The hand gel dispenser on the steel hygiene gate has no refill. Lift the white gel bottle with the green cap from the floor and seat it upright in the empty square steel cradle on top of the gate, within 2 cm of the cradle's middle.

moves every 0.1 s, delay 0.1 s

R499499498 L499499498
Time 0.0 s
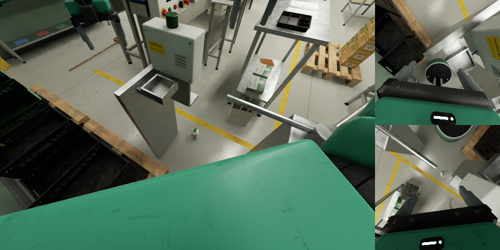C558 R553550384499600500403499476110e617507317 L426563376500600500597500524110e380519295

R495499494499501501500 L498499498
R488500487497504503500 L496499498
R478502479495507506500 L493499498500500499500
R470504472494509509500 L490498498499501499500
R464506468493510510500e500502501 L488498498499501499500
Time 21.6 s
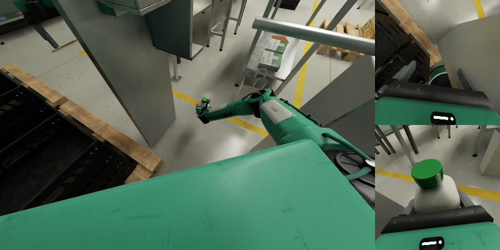C558 R533698420506547588600500493084e580600338 L392562377509600498598492518110e369524287

hold
R492489495
R482481490501501500500
R471472486
R463466482500501500500
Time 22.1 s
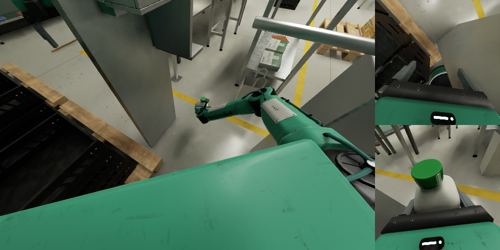C558 R530694418507547588600500492084e580598339 L392561377509600499598492518110e369524287

R460463481500502500500
R460462480e484486509
R462462480
R462461480501500501500
R463461480501501501500
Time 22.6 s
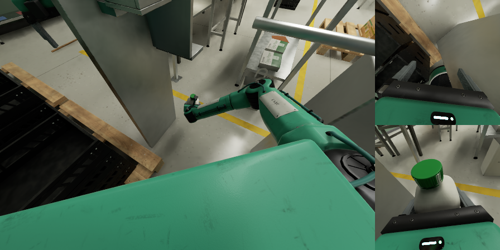C558 R510677408509548587599500490084e574591343 L392561377509600498598492518110e370524287

R462460479
R463459479501500500500e478486507
R465459479
R465457479
R467456478
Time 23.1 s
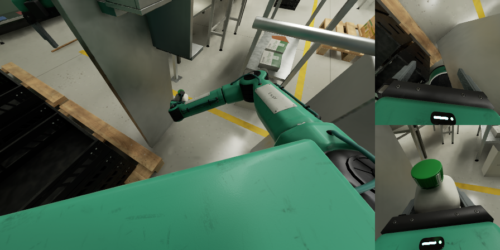C558 R490657398510547588599500489084e565584347 L392561377509600499598492518110e370524287

R468455478501498501500
R470455479
R472454478501498500500e480480504
R473452478501498500500e479480503
R474451478500498500500e481481502
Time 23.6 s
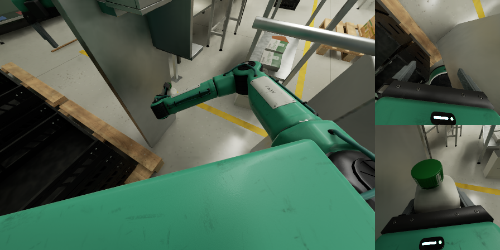C558 R474635386508547588600500491084e555575349 L392561377509600499598492518110e370524287

R476451478500498501500e483478502
R478450478501497501500
R479450478501497500500
R481448478501497500500
R483448479
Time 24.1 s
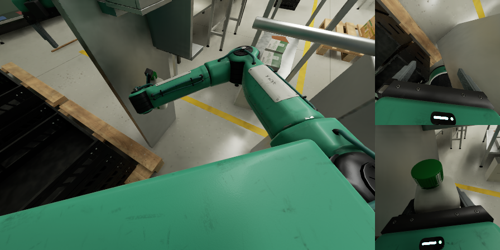C558 R461610375504547588600500495084e546563350 L392561377509600499598492518110e370524287

R485448480501498501500
R486448480501497501500
R488446480e487464496
R489446480501498500500e487444492
R490445481501498500500e489432487
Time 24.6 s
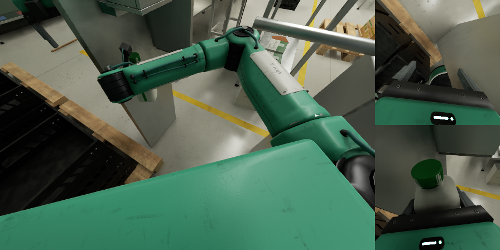C558 R453583365501547588600500499084e538548349 L392561377509600498598492518110e370524287

R491445482e491430481
R493445483501499500500e494431476
R493445483e497431470
R495444485e499443471
R496444486e500460476
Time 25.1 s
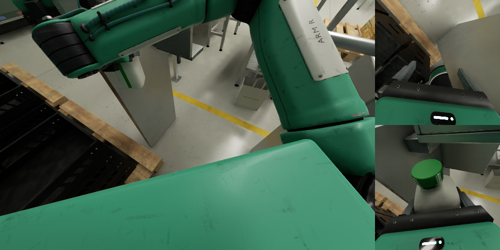C558 R447555356499547588600499502084e534511337 L392561377509600499598491518110e370524287

R497444487500501501500e501461474
R498443488501502501500e501465474
R499442490501502500500e500472477
R500444492501503500500e501469471
R502444495501505501500e500471471
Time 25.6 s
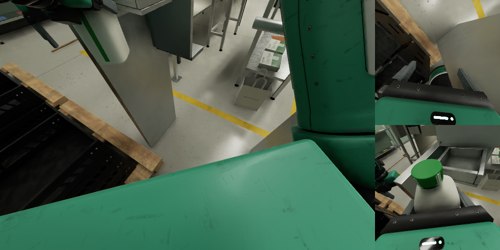C558 R445525350501547588600499499084e534490323 L392561377509600499598491518110e370524288

R504442497501506501500e498478475
R508444504501508501500e498478472
R513446511501510500500e496481473
R519453519501513500500e494490484
R525462528501516501500e492493487
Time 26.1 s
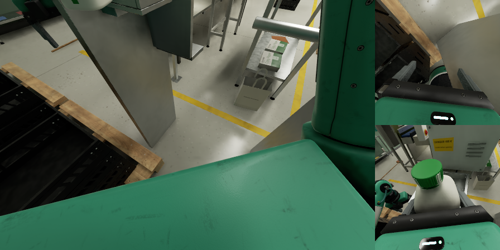C558 R448496352513547587599499485084e533476308 L392561377509600499598491518110e370524288

R530475537502518501500e493496491
R532487539502517500500e494503501
R530498537501514500500e496508510
R526504531500512500500e497510512
R518504522501508500500e497509510
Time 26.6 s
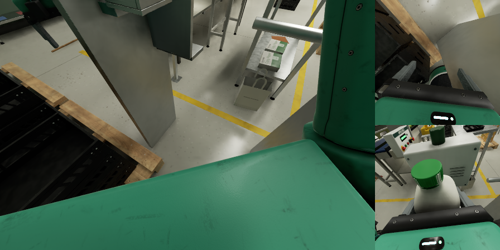C558 R463486371539547579590500456084e531476306 L392561377509600499598492518110e370524288

R512503513501505500500e497507508
R506500505e498505505
Re497503502
hold
hold
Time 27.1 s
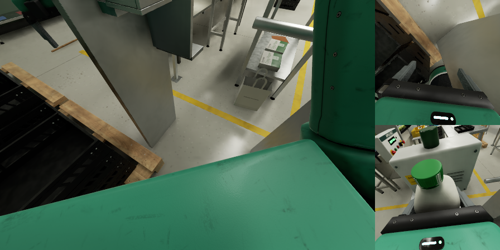C558 R468488378545547576586500449084e531478309 L392561377509600499598492518110e370524287

hold
hold
R502497497
R503497497
R503497497
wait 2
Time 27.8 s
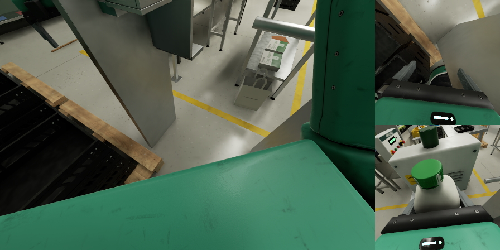C558 R469488378545547576586500449084e532478309 L392561377509600499598492518110e370524288

R502502499e498501500
R503508499500501501500e499499499
R503512499e499498498
R502513499e500500501
R502514499e500503504
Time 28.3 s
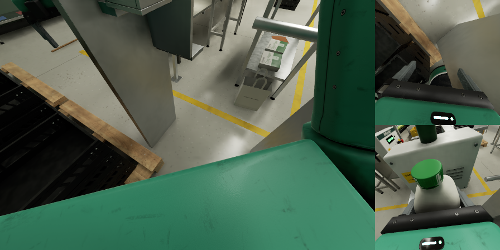C558 R469493378546547576585501448084e532477308 L392561377509600499598492518110e370524288

R502513499e500505505
R501511498e499505505
R501508497e499504504
R501505497e498503503
R501502498e498502503
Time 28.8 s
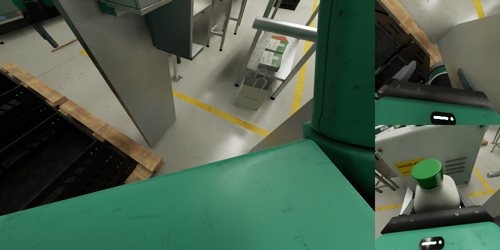C558 R469501379546547576585501448084e534478310 L392561377509600499598491518110e370524287

Re498502502
hold
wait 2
R502497498
R502499498
R501500498
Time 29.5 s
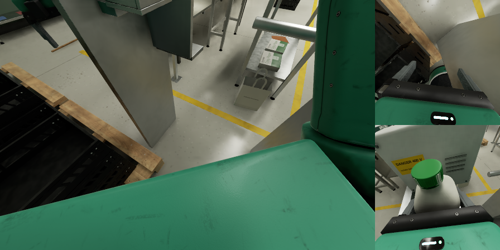C558 R469502379546547576585501448084e534478310 L392561377509600499598491518110e370524288

R501497498
hold
hold
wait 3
R502499499500500500525
hold
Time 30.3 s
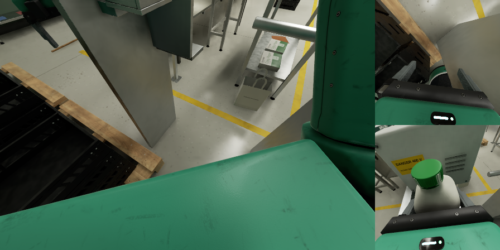C558 R469502379546547576585501448084e534478310 L392561377509600499598492518110e370524288

hold
hold
R500500499
R496495492
R492489482
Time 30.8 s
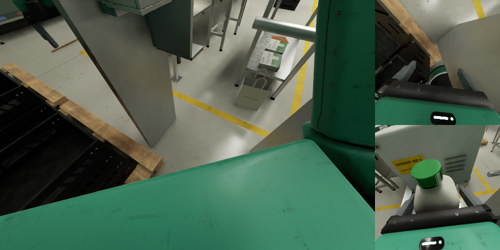C558 R469502379546547575585501448109e534478311 L392561377509600499598492518110e370524288

R486482472
R481478465e478489472
R478477461e475489466
R478475461e476494473
R483481469e480499482
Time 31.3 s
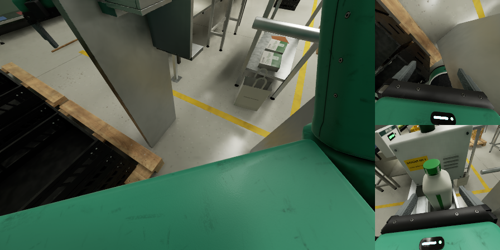C558 R460493363546547576585501448109e525474299 L392561377509600499598491518110e370524288

R489486478
R495492488
hold
hold
hold
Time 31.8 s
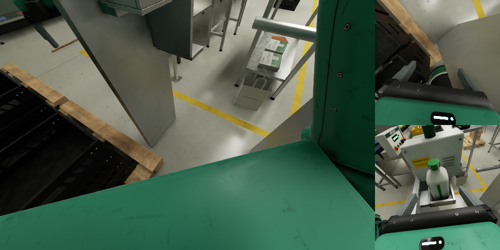C558 R454487353546547575585501448109e519473293 L392561377509600499598492518110e370524288

hold
hold
hold
hold
hold
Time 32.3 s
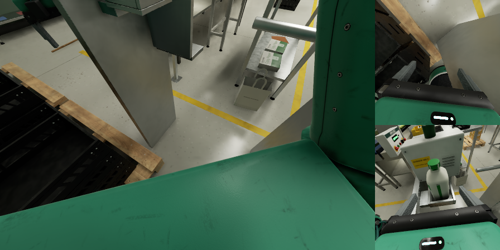C558 R454487353546547575585501448109e519473293 L392561377509600499598492518110e370524288

hold
hold
hold
hold
hold
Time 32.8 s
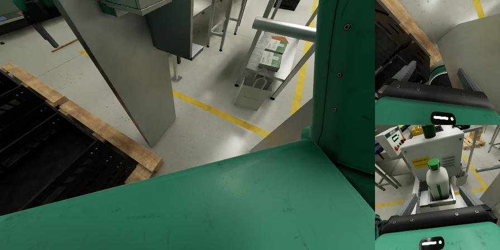C558 R454487353546547575585501448109e519473293 L392561377509600499598492518110e370524288

done
